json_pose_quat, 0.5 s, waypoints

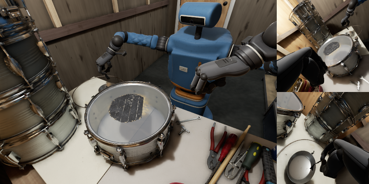R 626 -436 133, 9 -17 -98, 94 -32 14, 0, tips 15 38 107, 24 47 108, 6 45 63, -14 42 56. L 730 152 277, 8 -15 -98, -49 85 -17, 0, tips 24 -44 81, 23 -47 124, 6 -44 75, -13 -40 67. Camera 1096 187 552, -62 -48 -62, -56 83 -7
{"right": {"position": [0.626, -0.436, 0.133], "rotation": [0.096, 0.812, 0.576, -0.014], "gripper": 0.000, "thumb": [0.015, 0.038, 0.107], "index": [0.024, 0.047, 0.108], "middle": [0.006, 0.045, 0.063], "ring": [-0.014, 0.042, 0.056]}, "left": {"position": [0.730, 0.152, 0.277], "rotation": [0.021, -0.256, 0.963, -0.085], "gripper": 0.000, "thumb": [0.024, -0.044, 0.081], "index": [0.023, -0.047, 0.124], "middle": [0.006, -0.044, 0.075], "ring": [-0.013, -0.040, 0.067]}}

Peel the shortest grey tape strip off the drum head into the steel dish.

{"right": {"position": [0.623, -0.443, 0.086], "rotation": [0.101, 0.827, 0.553, -0.012], "thumb": [0.021, 0.055, 0.097], "index": [0.023, 0.031, 0.094], "ring": [-0.013, 0.043, 0.056]}, "left": {"position": [0.730, 0.151, 0.277], "thumb": [0.025, -0.044, 0.081], "index": [0.023, -0.046, 0.124], "ring": [-0.013, -0.040, 0.066]}}
